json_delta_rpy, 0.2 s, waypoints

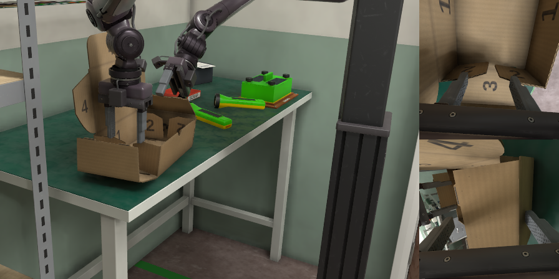R 384 26 107, -1 78 -63, 1 -63 -78, 110. L 385 237 89, 1 -1 -100, -100 -2 -1, 64. Base. Camera -151 1157 458, 32 -89 -33, -93 -36 4

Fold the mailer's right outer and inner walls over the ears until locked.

{"right": {"position": {"x": 0.4, "y": 1.1, "z": -0.7}, "rotation": {"roll": 0.0, "pitch": 0.2, "yaw": 0.0}, "grip": 0.64}, "left": {"position": {"x": -4.9, "y": 2.5, "z": -12.3}, "rotation": {"roll": 0.2, "pitch": 0.5, "yaw": -0.1}, "grip": 0.60}, "base": {"forward": 0.0, "left": -0.1, "turn_left": 0.0}}
